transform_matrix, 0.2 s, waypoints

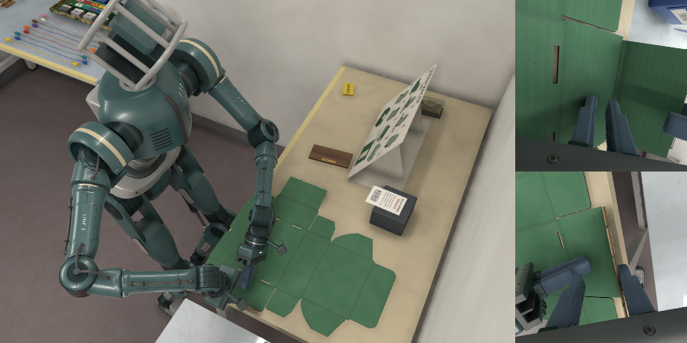R 463 -245 81, 6 37 -93, 3 -93 -37, 40. L 459 -184 23, 12 -71 -69, -7 -70 71, 13. Base. Camera 879 -731 1361, -35 54 -77, 86 51 -4
right matrix: 0.998 0.033 0.059 0.463 0.009 -0.929 0.370 -0.245 0.067 -0.369 -0.927 0.081; gripper: 0.040
left matrix: 0.990 -0.071 0.125 0.459 0.040 -0.700 -0.713 -0.184 0.138 0.710 -0.690 0.023; gripper: 0.013
base: 0.000 0.000 0.000

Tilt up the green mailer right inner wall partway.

right matrix: 0.995 0.028 0.091 0.462 0.006 -0.974 0.227 -0.227 0.095 -0.226 -0.970 0.082
left matrix: 0.990 -0.069 0.119 0.459 0.034 -0.713 -0.700 -0.183 0.133 0.698 -0.704 0.021
